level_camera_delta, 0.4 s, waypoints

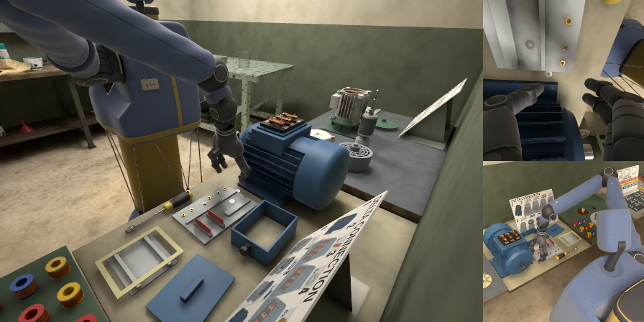R -26 465 710, 7 97 25, -76 -10 64, 74, tips 0 -49 176, 15 48 178, -15 48 178. Camera 534, 1 51 86, 100 -2 0

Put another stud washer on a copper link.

R498521502501501500499t500500500i500500500m500500500
